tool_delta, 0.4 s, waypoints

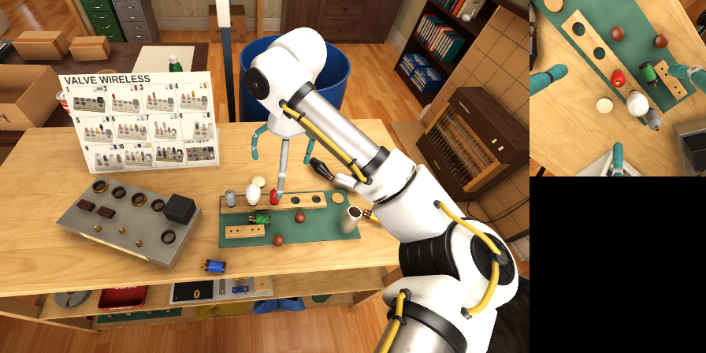R 62 496 396, 0 100 0, -90 0 -43, 142, tips 0 -77 200, 67 39 200, -67 39 200. Base. Camera 674, 4 80 60, 100 -4 0

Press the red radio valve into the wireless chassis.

R500499560500500500468t500518500i485491500m515491500 B500500500
